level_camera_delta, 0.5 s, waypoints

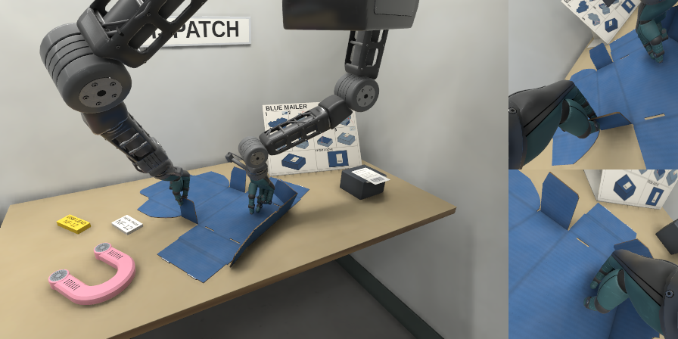R 3 554 854, -20 94 -27, 55 34 76, 9, tips 15 29 125, 15 64 126, 6 44 75, -10 40 66. L -227 503 826, -1 100 0, -31 -1 -95, 0, tips 15 -41 124, 17 -53 125, 6 -45 63, -10 -42 56. Base. Camera 577, 0 43 90, 100 0 0

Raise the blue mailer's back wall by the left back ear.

R502509500498500501511t500500499i499520502m500500500r500500500 L525485480500499500501t503479491i503520490m500500500r500500500 B500500500
